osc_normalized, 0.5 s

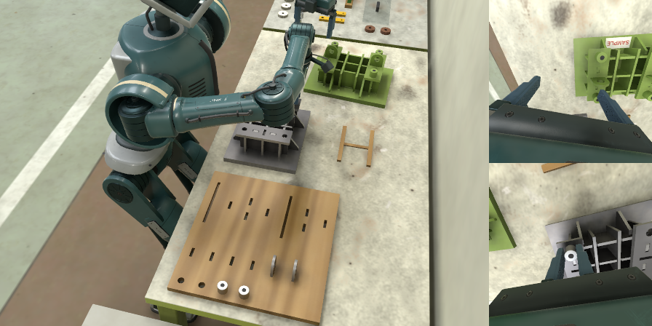R 359 147 958, 1 0 -100, 0 -100 0, 22. L 360 440 1019, -1 1 -100, 93 -36 -1, 110. Base. Camera 500 -1037 1875, -17 68 -71, 97 25 0

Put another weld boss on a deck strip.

[0.001, 0.000, -0.041, 0.000, 0.000, 0.000, 0.99, 0.000, 0.000, 0.000, 0.000, 0.000, 0.000, -1.00, 0.000, 0.000, 0.000]
